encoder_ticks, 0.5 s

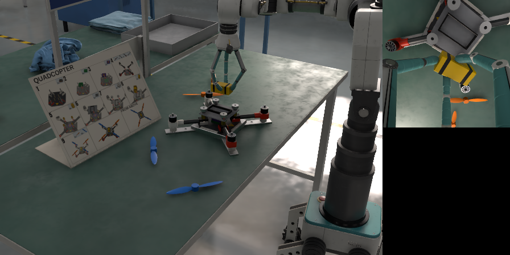R joints 91 8 -80 107 90 -101 108, 480 132 140, 0 -1 -100, 99 -17 0, 35, tips 0 -22 198, 21 12 199, -21 13 199. Torso joints 297. Base. Camera 52 1594 817, 32 -81 -49, -93 -36 0
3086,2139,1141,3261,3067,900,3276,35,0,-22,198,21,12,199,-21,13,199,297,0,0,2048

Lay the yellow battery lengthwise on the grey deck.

3085,2045,1115,3187,3046,927,3333,20,0,-8,195,-2,2,191,1,3,191,297,0,0,2048
